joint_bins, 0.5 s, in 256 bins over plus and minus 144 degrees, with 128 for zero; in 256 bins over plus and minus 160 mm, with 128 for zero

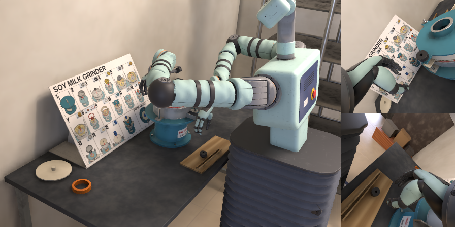R joints 89 37 -96 122 60 -47 52, 327 52 130, 0 -1 -100, 16 99 -1, 43, tips 13 12 104, 20 67 105, 6 67 105. L joints 83 74 -65 119 88 -78 77, 520 185 288, 0 1 -100, -96 27 0, 39, tips 13 -13 104, 20 -65 106, 5 -65 105. Torso joints 216. Base. Camera -315 1410 978, 45 -76 -46, -85 -53 5

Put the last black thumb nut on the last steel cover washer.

125 121 122 119 128 139 112 134 128 128 128 128 128 128 128 128 128 128 128 128 128 128 128 128 125 128 128 128 128 128 128 128 128 128 128 128 128 128
